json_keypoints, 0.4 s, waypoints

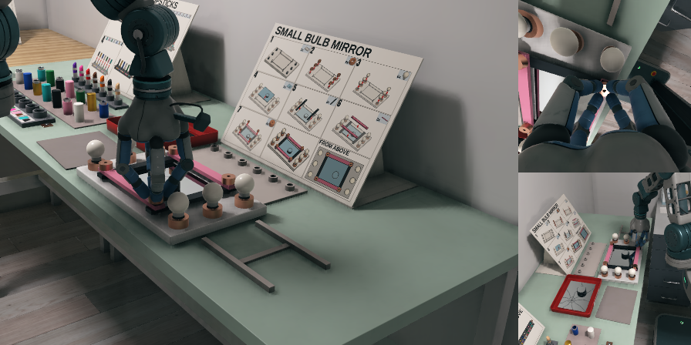R 405 -192 68, 0 0 -100, -91 41 0, 15, tips 0 -17 157, 17 0 157, 0 17 158, -17 0 157. Camera -68 -1047 501, 58 72 -38, 79 -62 4
{"arm": {"points": [404.8, -192.4, 187.7, 421.1, -199.6, 67.8, 389.3, -185.3, 67.6], "thumb": [0.0, -17.1, 157.4], "index": [16.8, 0.0, 157.4], "middle": [0.0, 16.7, 157.8], "ring": [-16.9, 0.0, 157.3]}}

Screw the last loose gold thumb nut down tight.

{"arm": {"points": [405.2, -191.9, 185.6, 420.5, -201.1, 65.7, 390.5, -182.9, 65.6], "thumb": [0.0, -18.2, 158.5], "index": [16.3, 0.0, 157.6], "middle": [0.0, 16.2, 157.3], "ring": [-17.4, 0.0, 157.9]}}
